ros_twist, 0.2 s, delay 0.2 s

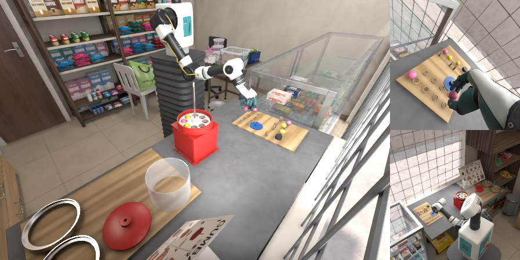R 611 -223 94, -1 -3 -100, 100 -2 -1, 20, tips 15 29 125, 24 63 126, 6 65 125, -10 41 64, -21 39 58. Base. Camera 863 -1052 584, -46 64 -61, 82 57 -3

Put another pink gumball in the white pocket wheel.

twist: {linear: {x: -0.082, y: -0.193, z: 0.093}, angular: {x: -0.37, y: 0.04, z: -0.14}}
gripper: {position: 0.005}
thumb: {thumb_x: 0.000, thumb_y: 0.000, thumb_z: 0.000}
index: {index_x: 0.000, index_y: 0.000, index_z: 0.000}
middle: {middle_x: 0.000, middle_y: 0.000, middle_z: 0.000}
ring: {ring_x: 0.000, ring_y: 0.000, ring_z: 0.000}
little: {little_x: 0.000, little_y: 0.000, little_z: 0.000}
cmd_vel: {linear: {x: 0.000, y: 0.000}, angular: {z: 0.00}}
